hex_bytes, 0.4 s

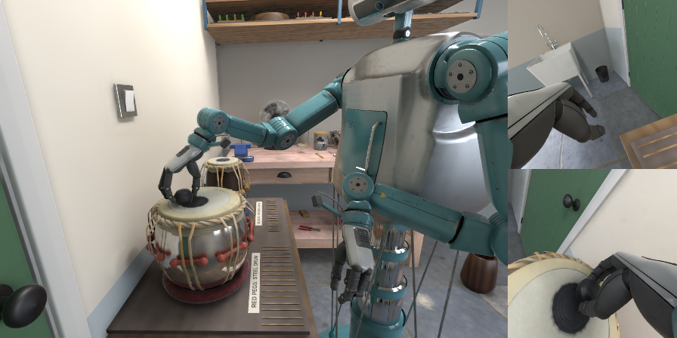R -200 246 625, 0 100 -1, -88 0 -48, 42, tips 11 17 124, 20 74 125, 4 74 125. L 166 387 421, -34 94 -4, -11 0 99, 11, tips 15 -29 125, 15 -65 126, 6 -44 74. Base. Camera 526, -1 27 96, 100 3 0

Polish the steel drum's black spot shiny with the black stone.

6C16027FE800800800B95800800800800800800800800800800800800800800800E49800800800800800800800800800800803803
